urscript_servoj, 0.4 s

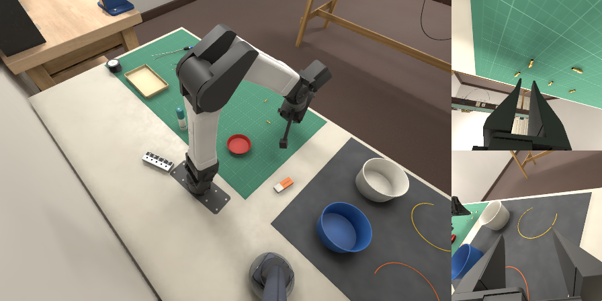R joints -58 -7 148 51 22 100, 302 -360 940, 75 55 -37, 44 -83 -35, 75. L joints 17 6 122 19 106 24, 429 221 859, 58 12 -81, -21 98 -1, 18. Camera -107 47 1453, 41 37 -83, 66 -75 0
servoj([-1.0173, -0.1274, 2.5744, 0.8896, 0.3818, 1.7445]) # right
rq_move(0) # right
servoj([0.2899, 0.1065, 2.1257, 0.3357, 1.8517, 0.4174]) # left
rq_move(195) # left

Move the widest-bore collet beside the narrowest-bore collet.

servoj([0.2874, 0.1125, 2.1386, 0.3166, 1.8453, 0.4098]) # left
